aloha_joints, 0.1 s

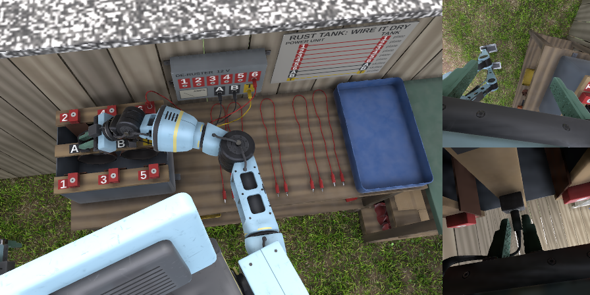R joints 105 19 -82 72 -77 39 -27, 648 58 1010, 29 78 -55, -94 35 1, 18. L joints 144 71 -95 127 -68 102 -53, 356 318 1101, 0 -1 -100, 93 -36 0, 110. Torso joints 431. Base. Camera 123 -150 2075, 28 -15 -95, -45 -89 1
[2.517, 1.241, -1.658, 2.222, -1.178, 1.784, -0.925, 1.00, 1.828, 0.329, -1.427, 1.262, -1.344, 0.679, -0.475, 0.16, 0.431, 0.000, 0.000, 0.000]

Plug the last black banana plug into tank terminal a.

[2.516, 1.241, -1.659, 2.222, -1.179, 1.783, -0.926, 1.00, 1.828, 0.330, -1.426, 1.263, -1.343, 0.681, -0.476, 0.22, 0.431, 0.000, 0.000, 0.000]
